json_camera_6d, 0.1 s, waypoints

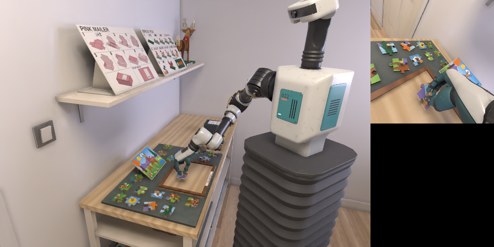R -16 252 1203, -1 94 35, -99 3 -11, 4, tips 15 36 124, 24 56 125, 6 55 125, -10 41 60, -21 41 54. Base. Camera 742, 1 -93 -36
{"arm": {"position": [-0.016, 0.252, 1.203], "rotation": [0.117, 0.353, -0.928, -0.993, 0.029, -0.114], "gripper": 0.004, "thumb": [0.015, 0.036, 0.124], "index": [0.024, 0.056, 0.125], "middle": [0.006, 0.055, 0.125], "ring": [-0.010, 0.041, 0.060], "little": [-0.021, 0.041, 0.054]}, "base": [0.000, 0.000, 0.000]}

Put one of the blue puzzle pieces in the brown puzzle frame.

{"arm": {"position": [-0.017, 0.260, 1.213], "rotation": [0.094, 0.356, -0.930, -0.995, 0.019, -0.093], "gripper": 0.000, "thumb": [0.016, 0.041, 0.123], "index": [0.023, 0.054, 0.125], "middle": [0.006, 0.053, 0.125], "ring": [-0.010, 0.041, 0.059], "little": [-0.021, 0.041, 0.054]}, "base": [0.000, 0.000, 0.000]}
